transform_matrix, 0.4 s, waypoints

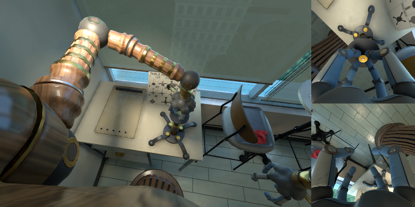R 304 -500 1128, 0 0 -100, 0 100 0, 80, tips 0 -50 179, 50 0 179, 0 50 179, -50 0 179. L 514 3 1208, 0 0 -100, 96 27 0, 24, tips 0 21 178, 21 -1 178, 0 -22 178, -22 -1 179. Base. Camera 102 18 1902, 52 17 -84, 31 -95 0
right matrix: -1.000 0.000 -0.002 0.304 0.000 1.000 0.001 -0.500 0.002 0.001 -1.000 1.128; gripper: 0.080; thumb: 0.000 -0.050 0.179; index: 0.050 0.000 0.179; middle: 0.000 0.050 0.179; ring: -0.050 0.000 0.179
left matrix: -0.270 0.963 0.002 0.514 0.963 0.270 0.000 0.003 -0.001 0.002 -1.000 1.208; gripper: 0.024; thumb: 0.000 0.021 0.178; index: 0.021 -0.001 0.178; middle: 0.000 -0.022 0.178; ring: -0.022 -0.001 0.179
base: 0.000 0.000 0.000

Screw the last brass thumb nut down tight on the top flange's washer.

right matrix: -1.000 0.000 -0.001 0.304 0.000 1.000 0.000 -0.500 0.001 0.000 -1.000 1.128; gripper: 0.079
left matrix: 0.496 0.869 -0.001 0.513 0.869 -0.496 -0.001 0.004 -0.001 0.000 -1.000 1.206; gripper: 0.009; thumb: 0.001 0.014 0.173; index: 0.012 -0.002 0.173; middle: -0.001 -0.010 0.172; ring: -0.008 -0.001 0.172
